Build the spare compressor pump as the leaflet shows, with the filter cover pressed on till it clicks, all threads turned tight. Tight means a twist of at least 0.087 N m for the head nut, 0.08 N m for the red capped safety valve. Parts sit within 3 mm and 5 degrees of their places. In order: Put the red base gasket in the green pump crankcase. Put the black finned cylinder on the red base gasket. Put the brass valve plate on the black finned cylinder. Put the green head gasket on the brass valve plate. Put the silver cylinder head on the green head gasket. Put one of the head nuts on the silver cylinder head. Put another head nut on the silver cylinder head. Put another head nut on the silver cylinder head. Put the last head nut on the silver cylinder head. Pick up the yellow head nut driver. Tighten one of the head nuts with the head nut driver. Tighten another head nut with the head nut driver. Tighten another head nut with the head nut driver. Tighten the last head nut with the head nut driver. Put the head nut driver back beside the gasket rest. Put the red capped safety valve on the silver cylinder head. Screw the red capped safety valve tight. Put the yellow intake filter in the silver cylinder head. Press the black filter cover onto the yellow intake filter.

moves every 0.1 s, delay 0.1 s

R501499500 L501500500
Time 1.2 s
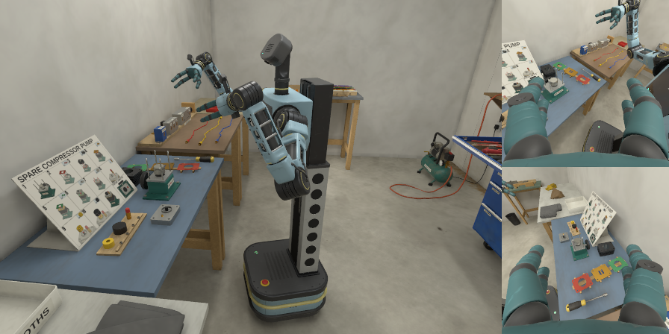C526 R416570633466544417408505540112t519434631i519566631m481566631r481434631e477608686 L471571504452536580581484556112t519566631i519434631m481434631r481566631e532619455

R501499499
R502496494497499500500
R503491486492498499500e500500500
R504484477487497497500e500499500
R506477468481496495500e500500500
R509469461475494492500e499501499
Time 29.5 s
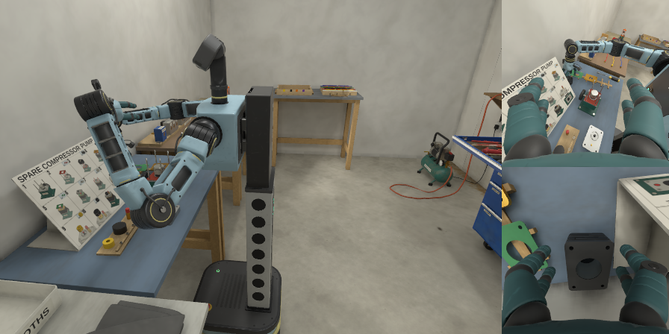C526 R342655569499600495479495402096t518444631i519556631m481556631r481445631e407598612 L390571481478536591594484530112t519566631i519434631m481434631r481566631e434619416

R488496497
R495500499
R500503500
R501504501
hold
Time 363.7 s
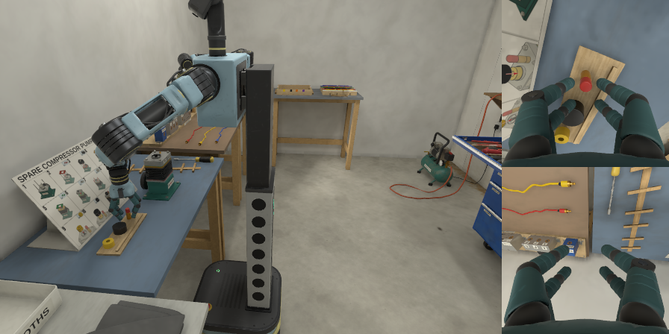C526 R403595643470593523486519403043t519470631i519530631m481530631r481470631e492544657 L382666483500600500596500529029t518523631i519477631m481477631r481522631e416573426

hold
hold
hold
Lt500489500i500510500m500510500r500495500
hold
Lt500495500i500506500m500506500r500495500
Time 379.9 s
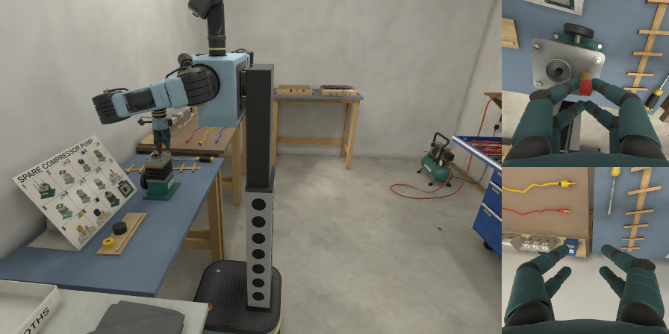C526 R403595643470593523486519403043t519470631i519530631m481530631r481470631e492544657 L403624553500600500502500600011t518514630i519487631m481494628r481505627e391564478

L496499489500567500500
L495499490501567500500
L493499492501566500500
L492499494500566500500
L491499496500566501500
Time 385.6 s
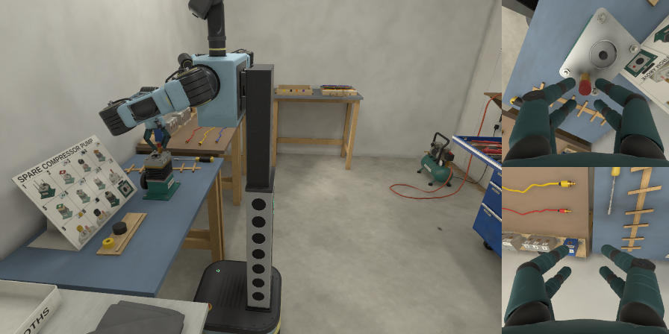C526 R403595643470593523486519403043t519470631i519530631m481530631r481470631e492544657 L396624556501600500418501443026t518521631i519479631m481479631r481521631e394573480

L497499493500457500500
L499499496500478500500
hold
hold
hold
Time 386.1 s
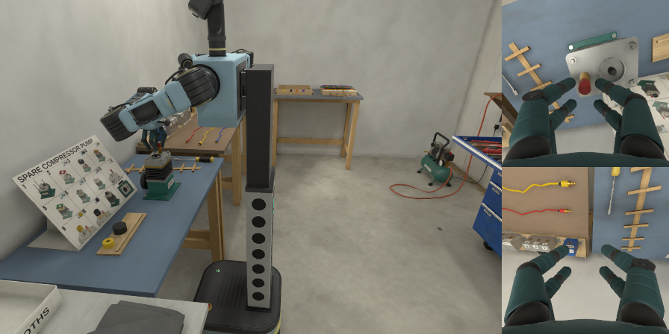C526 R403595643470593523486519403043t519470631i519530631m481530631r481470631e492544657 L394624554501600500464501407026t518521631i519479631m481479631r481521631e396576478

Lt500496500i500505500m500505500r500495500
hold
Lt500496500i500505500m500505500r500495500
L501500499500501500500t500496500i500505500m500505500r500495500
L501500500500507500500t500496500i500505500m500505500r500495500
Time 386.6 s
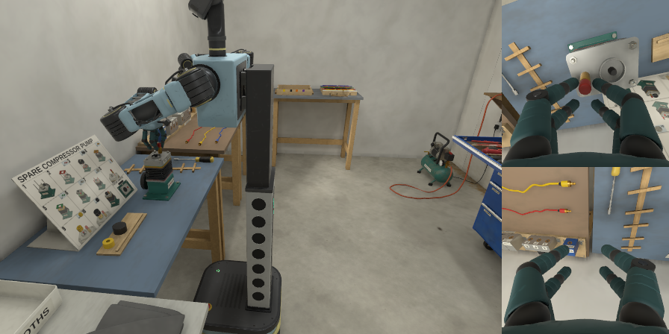C526 R403595643470593523486519403043t519470631i519530631m481530631r481470631e492544657 L394624554501600500464501407017t518517631i519483631m481484631r481516631e396576478

L502500501500515500500t500498500i500501500m500501500r500499500
L503500502500526501500t500496498i500509496m500508497r500492497
L505500503500536501500t500490495i500518491m500516492r500484492
L507499504500548500500t500486494i500524488m500521489r500479489
L508499504500558500500r500485492
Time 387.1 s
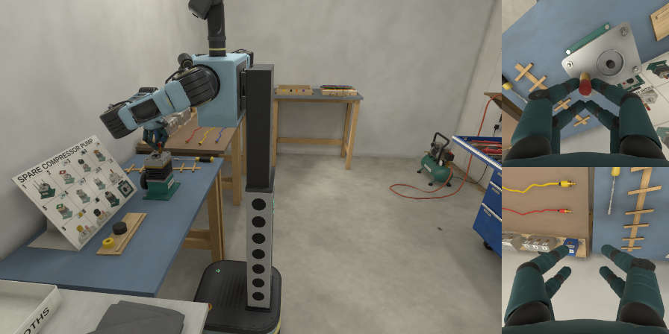C526 R403595643470593523486519403043t519470631i519530631m481530631r481470631e492544657 L395625556500600500434500425011t518514630i519486631m481494628r481506628e395575479

L510499503500564500500t500486494r500486492
L511499502500566500500i500523489r500486493
L512499499500567500500
L512499497500567500500
L511499495501566500500
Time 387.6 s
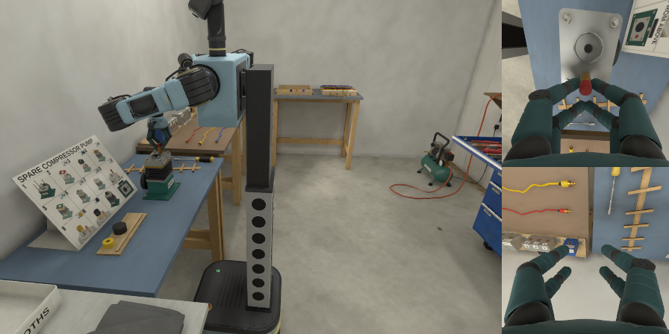C526 R403595643470593523486519403043t519470631i519530631m481530631r481470631e492544657 L399625557500600500401500515011t518514630i519487630m481495628r481505628e393570481

L510499493500566500500
L509499491500566500500
L507499490500567500500
L505499489500566500500
L503499488500566500500
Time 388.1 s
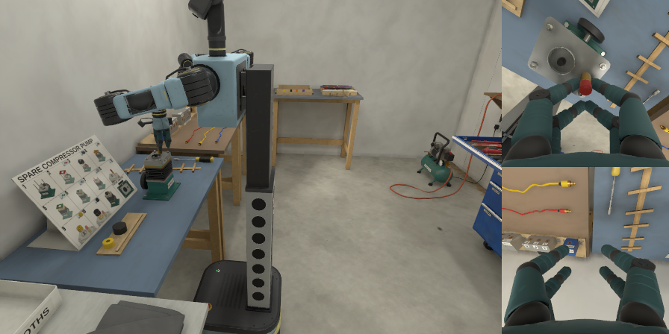C526 R403595643470593523486519403043t519470631i519530631m481530631r481470631e492544657 L403625555500600500462500593011t518514630i519487631m481495628r481505628e392565479

L501499488500566500500
L499499488500567500500
L497499489500567500500
L495499490500566500500
L493499491500566500500
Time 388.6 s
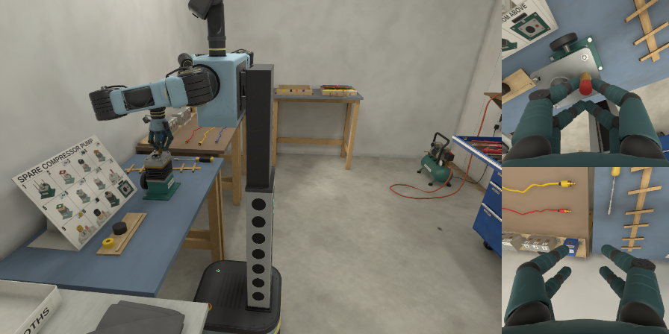C526 R403595643470593522486519403043t519470631i519530631m481530631r481470631e492544657 L402625550500600500561500580011t518514630i519487631m481495628r481505628e390561475

L492499493501566500500
L491499495501567500500
L491499497500567500500
L491499499500567501500
L491499501500566501500
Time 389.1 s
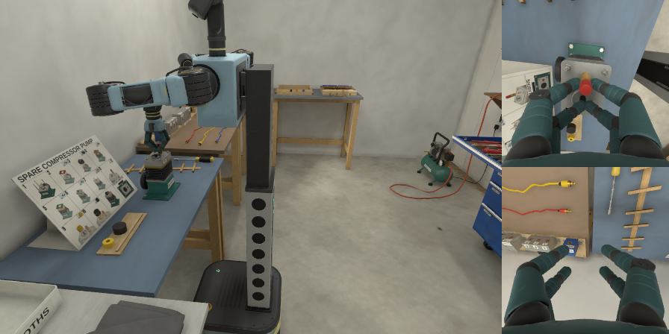C526 R403595643470593523486519403043t519470631i519530631m481530631r481470631e492544657 L398625548500600500599500489011t518514630i519487631m481495628r481505628e390557473

L492499503500566500500
L493499505500566500500
L495499507500567500500
L496499507501563500500
L498499505500544500500
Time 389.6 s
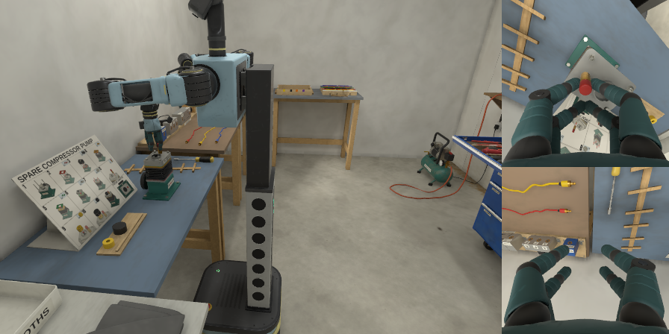C526 R403595643470593523486519403043t519470631i519530631m481530631r481470631e492544657 L394625551500600500541500409011t518513630i519486631m481495628r481505628e390554475

L500499502500522500500
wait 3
Lt500490496i500518492m500511495r500489495
Lt500496499i500506498m500504499r500496499
Lt500501500i500499500m500499500r500501500
L501499498500498500500t500503500i500497500m500497500r500503500
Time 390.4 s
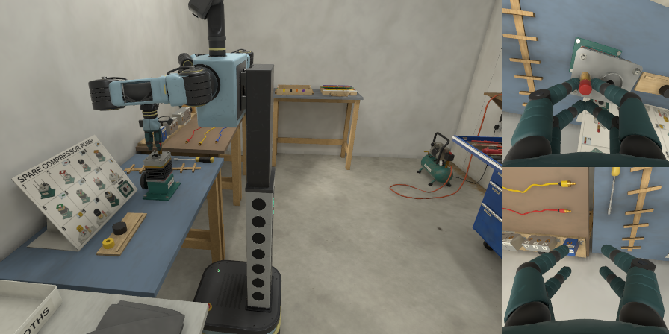C526 R403595643470593523486519403043t519470631i519530631m481530631r481470631e492544657 L394625552500600500514500401012t518514630i519486631m481494628r481506628e390554477

L501499497500492500500t500505500i500496500m500495500r500505500
L501499496500484500500t500507500i500494499m500490501r500510501
L502500495500473500500t500504501i500495500m500490502r500511502
L503500493500463500500i500497500m500491502r500509502
L506500492500450500500
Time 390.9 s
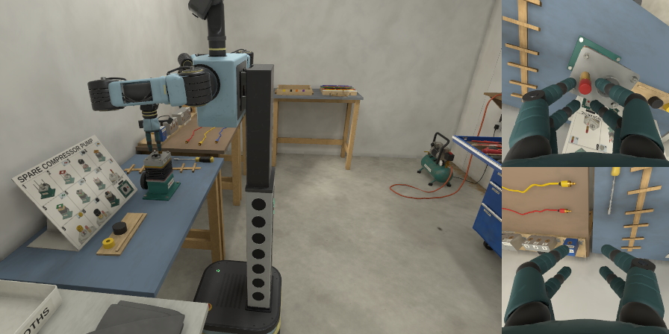C526 R403595643470593523486519403043t519470631i519530631m481530631r481470631e492544657 L394625551501600500537500407026t518521631i519479631m481484630r481517630e390554476

L507499491500440500500m500496501r500503501
L509499492500434500500r500502501
L510499494500432500500
L512500496500431500500
L512500498500431500500
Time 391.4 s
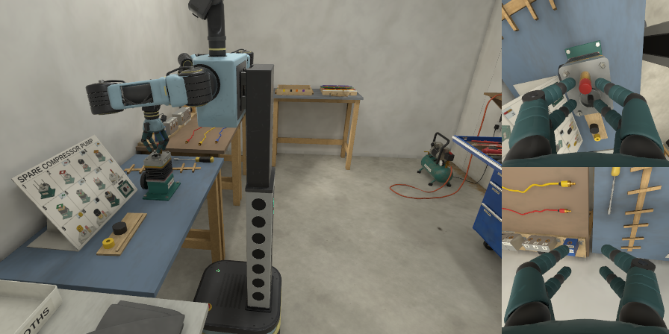C526 R403595643470593523486519403043t519470631i519530631m481530631r481470631e492544657 L397624548500600500594500466026t518521631i519479631m481479631r481521631e390556473

L512500500500431500500
L511500503500431500500
L510500505500431500500
L509499507500431500500
L507499508500431500500
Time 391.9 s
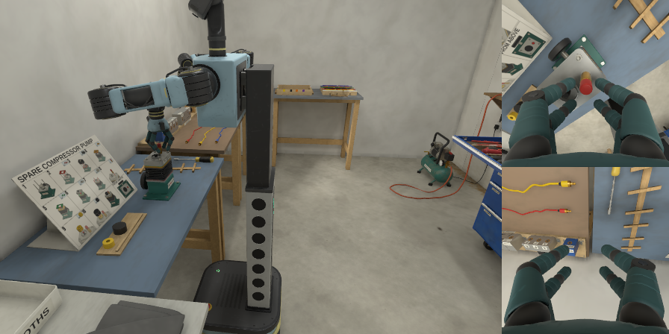C526 R403595643470593523486519403043t519470631i519530631m481530631r481470631e492544657 L402625550500600500567500574026t518521631i519479631m481479631r481521631e390559474

L505499509500431500500
L502500510500431500500
L500500510500431500500
L497500509500432500500
L496499508500435500500
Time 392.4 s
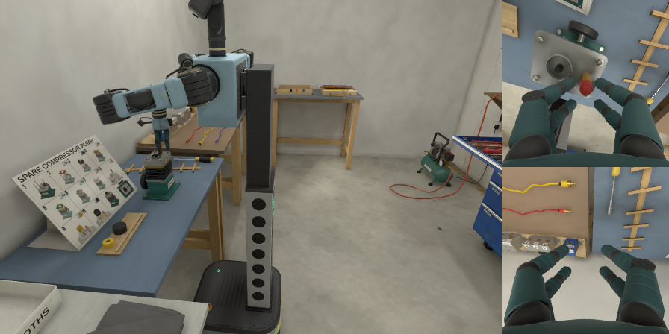C526 R403595643470593523486519403043t519470631i519530631m481530631r481470631e492544657 L403625554500600500467500594026t518521631i519479631m481479631r481521631e391564478

L497499504500455500500
hold
L501500500
hold
L501500499
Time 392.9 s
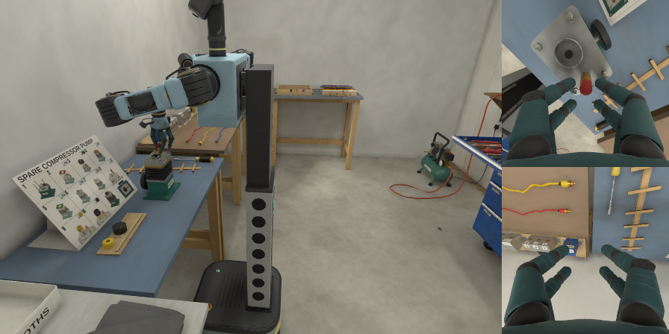C526 R403595643470593523486519403043t519470631i519530631m481530631r481470631e492544657 L402625556500600500426500567026t518521631i519479631m481479631r481521631e392566480

L501499499500500500500t500495500i500505500m500504500r500495500
hold
L501499499500499500500t500495500m500504500r500495500
Lt500495500i500505500m500504500r500495500
Lt500499500m500504500r500495500
Li500505500m500504500r500495500
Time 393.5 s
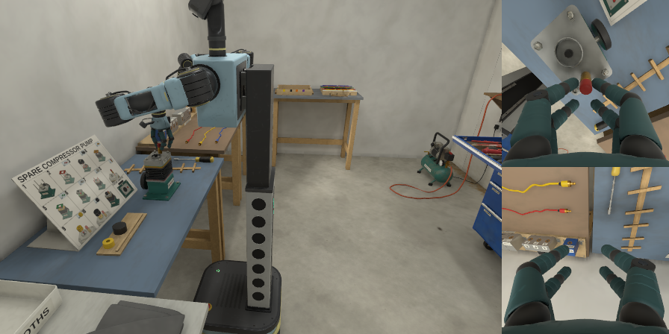C526 R403595643470593523486519403043t519470631i519530631m481530631r481470631e492544657 L402624556500600500425500566015t518516631i519484631m481483631r481515631e392566480

L501500498500501500500i500499500m500504500r500495500
L501500498500506500500i500499500m500504501r500495500
L502500497500513500500m500504501r500495500
L503500496501524500500m500505500r500495500
L504500494501534500500m500506500r500496500
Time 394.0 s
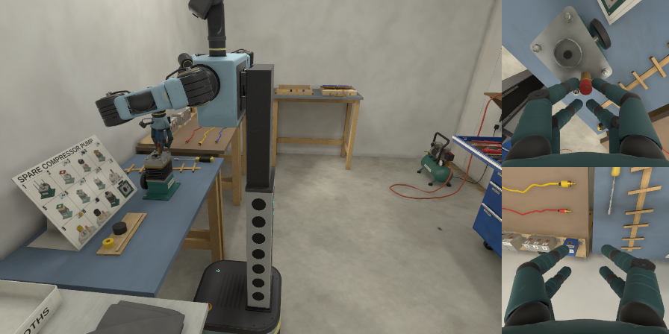C526 R403595643470593523486519403043t519470631i519530631m481530631r481470631e492544657 L402625556501600500430501571016t518516631i519484631m481489632r481508631e392566480

L505499492501545500500t500492497i500511496m500511495r500490495
L504499490500553501500t500477488i500534480m500531478r500469477
L503499489500558501500t500466477i500547460m500544457r500456456
L501499489500560500500t500463472i500548452m500545449r500455448
L499499489500560500500i500548453
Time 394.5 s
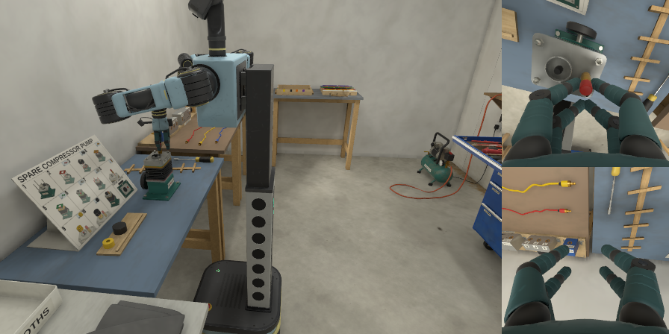C526 R403595643470593522486519403043t519470631i519530631m481530631r481470631e492544657 L403625553500600500492500600010t518513630i519487630m481495630r481504630e391563478

L498498490500557500500t500464474r500456449
L499498492500539500500m500544450
L500498495500519500500
hold
hold
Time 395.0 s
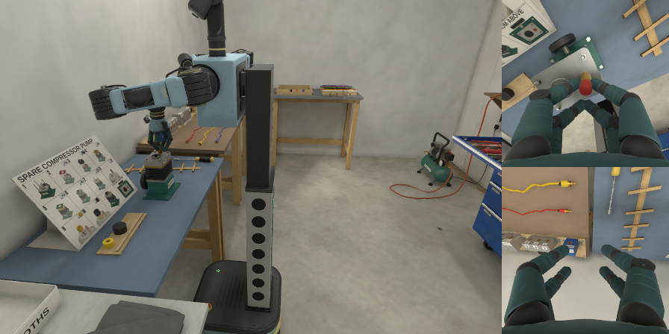C526 R403595643470593522486519403043t519470631i519530631m481530631r481470631e492544657 L402625550501600500559500581009t519513630i519488630m481495630r481503630e390560475

hold
L501499497501507500500
L500499496501515500500
L499498495501523501500
L498498495500525501500
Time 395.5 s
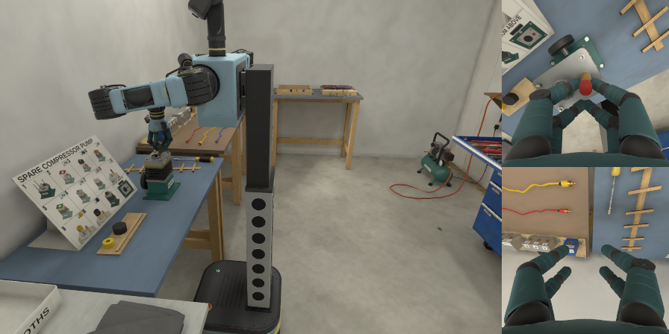C526 R403595643470593523486519403043t519470631i519530631m481530631r481470631e492544657 L402625550501600500566500575009t519513630i519488630m481495630r481503630e390560474

L499498496500519500500
hold
hold
hold
hold
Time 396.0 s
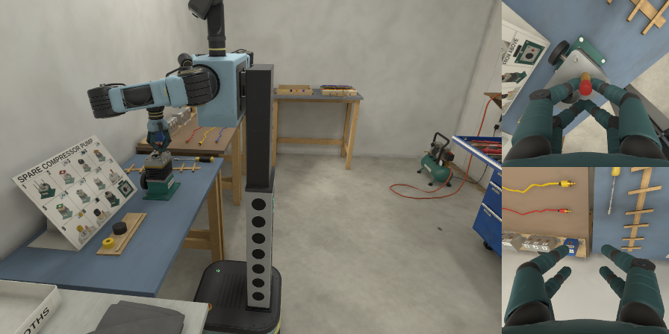C526 R403595643470593522486519403043t519470631i519530631m481530631r481470631e492544657 L401625549500600500583500556009t519513630i519488630m481495630r481503630e390559474

L500498497501507500500
L499498497501515500500
L498498496500523500500
L498498496500525500500
L498498497500519500500
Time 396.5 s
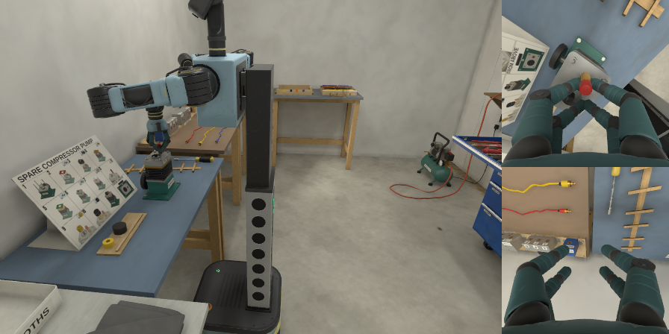C526 R403595643470593523486519403043t519470631i519530631m481530631r481470631e492544657 L400625549501600500590500543009t519513630i519488630m481495630r481503630e390558473

hold
hold
hold
hold
L500498498501507500500
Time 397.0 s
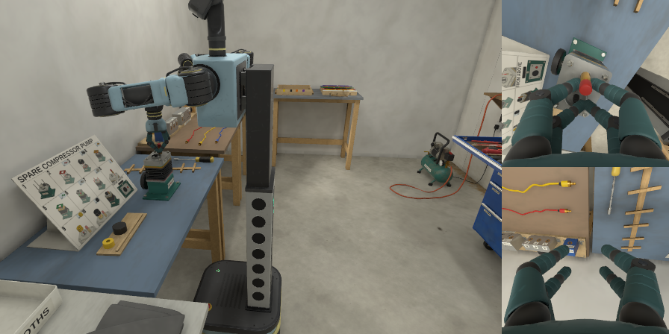C526 R403595643470593522486519403043t519470631i519530631m481530631r481470631e492544657 L400625548501600499596500527009t519513630i519488630m481495630r481503630e390557473

R501499498 L499498497501515500500
L498498497501523500500
L497498498501525500500t500465475i500548452
L498498498500519500500
hold
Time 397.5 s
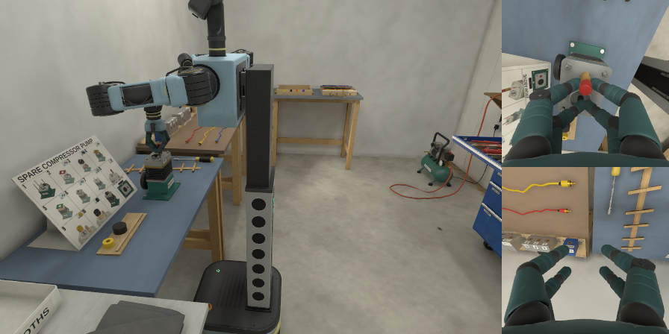C526 R403595643470593522486519403043t519470631i519530631m481530631r481470631e492544657 L399625548500600500600500504009t519513630i519487630m481495630r481503630e390557473

hold
L501498498501501500500
hold
hold
L499498498500510500500
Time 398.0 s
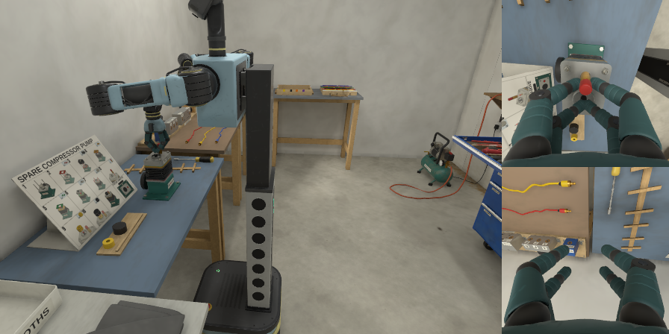C526 R403595643470593522486519403043t519470631i519530631m481530631r481470631e492544657 L398625548500600500600500495009t520513630i519488630m481495630r481503630e390557473

L498498499500519500500
L498498499500518500500
hold
hold
hold
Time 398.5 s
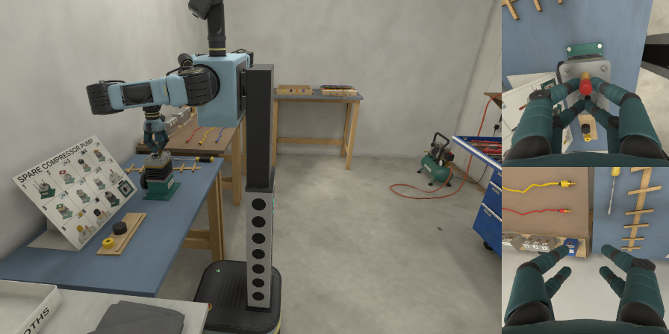C526 R403595643470593523486519403043t519470631i519530631m481530631r481470631e492544657 L397625548500600499598500478009t520513630i519487630m481495630r481503630e390556473

Lt497465475i501548451
L501498498501502500500
L500498499501511500500t498465475i501548451
L498498499501519500500i501548451
L498498499500517500500i501548451
L500499499500510500500i501548451
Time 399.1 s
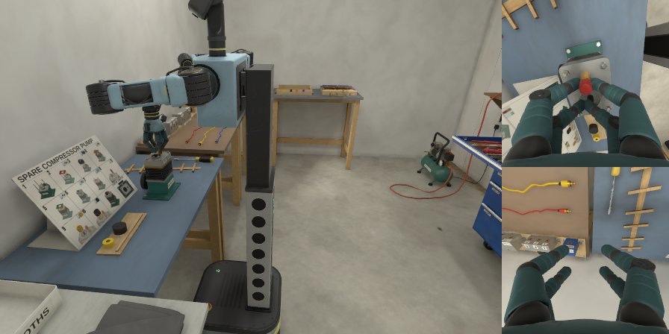C526 R403595643470593523486519403043t519470631i519530631m481530631r481470631e492544657 L397625548500600500593500464009t519513629i519488630m481495630r481503630e390556473

Li501548451
Li501548451
Li501548451
Lt500473484i502542467m500539466r500462465
Lt500490496i501517492m500516491r500484491
Lt500501500i500499500m500499500r500501500
Lt500503500i500497500m500497500r500503500
Lt500505500i500496500m500496500r500505500
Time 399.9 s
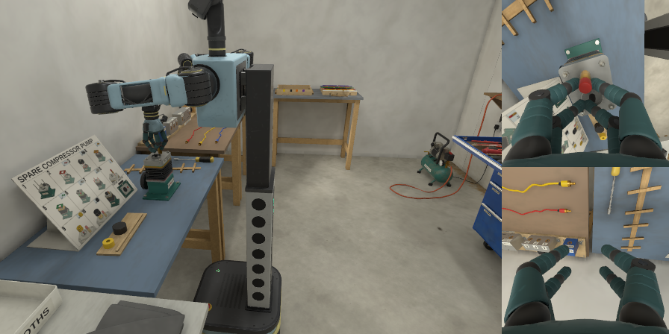C526 R403595643470593523486519403043t519470631i519530631m481530631r481470631e492544657 L396625548500600500591500459011t519514630i519486631m481493630r481505630e390555473

Lt500511501i500491500m500486500r500516500
Li500491500
Lt500503501i500495500m500489500
Li500499500r500506500
hold
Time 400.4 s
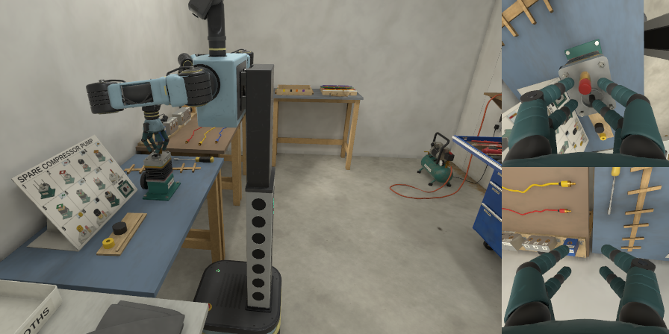C526 R403595643470593523486519403043t519470631i519530631m481530631r481470631e492544657 L397625548500600500591500459032t519524631i519476631m481480631r481520631e390555473

L501499499
hold
Lt500501500
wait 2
L501499499
L501498499
L501494499
L501490498
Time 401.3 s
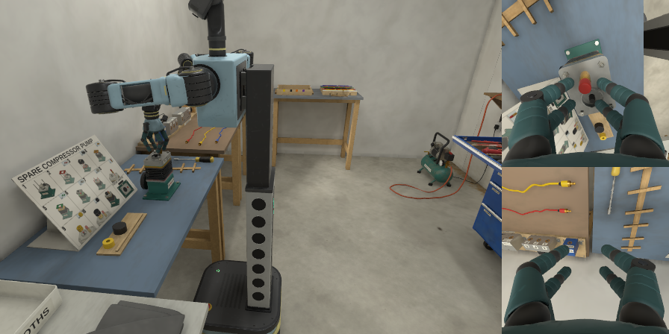C526 R403595643470593523486519403043t519470631i519530631m481530631r481470631e492544657 L397624548500600500591500459030t519523631i519477631m481477631r481523631e390555473

L500485497501498500500
L500483495502495501500
L499487490505488504500
L499494483508480507500
L498502474511472508500
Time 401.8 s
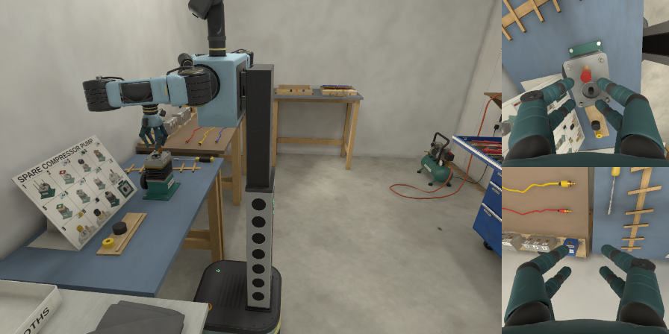C526 R403595643470593522486519403043t519470631i519530631m481530631r481470631e492544657 L396619547497600504595504468030t519523631i519477631m481477631r481523631e390553470

L496507464514466508500
L493510451513463506500
L491509439510463504500
L490507431505467501500
L489506428502471499500
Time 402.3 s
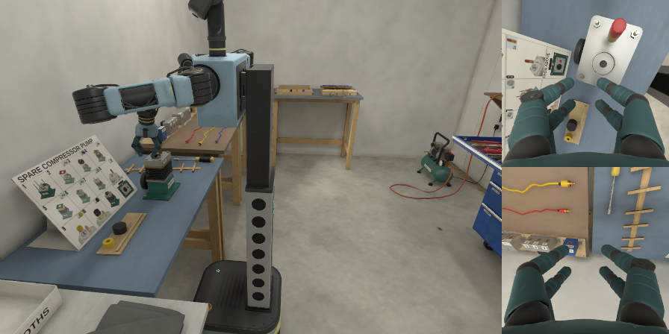C526 R403595643470593522486519403043t519470631i519530631m481530631r481470631e492544657 L393622527481597516596515522030t519523631i519477631m481477631r481523631e395555446

L488507428499473497500
L488509428498475497500
L488513429498476496500
L488519430498477495500
L488526433498478494500
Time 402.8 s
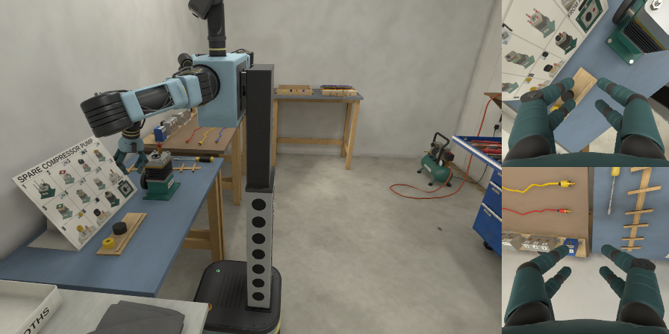C526 R403595643470593522486519403043t519470631i519530631m481530631r481470631e492544657 L388625498480598509582512555030t519523631i519477631m481477631r481523631e415554420

L488532435499478493500
L489537438499479493500
L489541441499480492500
L490542445499482492500
L491541448499483493500
